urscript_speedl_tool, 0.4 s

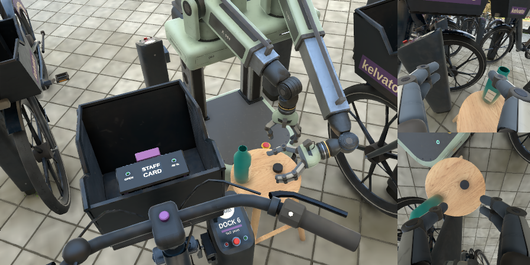R 240 986 863, -1 100 0, 97 1 -25, 60, tips 0 -39 146, 12 38 146, -12 38 146. L 191 950 708, -96 26 -13, -13 0 99, 92, tips 0 55 146, 12 -54 147, -12 -54 147. Camera 1639, -6 73 68, 100 8 0

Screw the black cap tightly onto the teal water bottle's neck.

speedl(in_tool([0.000, 0.001, 0.098, 0.00, 0.00, 0.00]), a=5) # right
rq_move(134) # right
set_thumb([0.000, 0.000, 0.000]) # right
set_index([0.000, 0.000, 0.000]) # right
set_middle([0.000, 0.000, 0.000]) # right
speedl(in_tool([-0.096, 0.000, 0.026, 0.00, 0.00, 0.00]), a=5) # left
rq_move(68) # left
set_thumb([0.000, 0.000, 0.000]) # left
set_index([0.000, 0.000, 0.000]) # left
set_middle([0.000, 0.000, 0.000]) # left
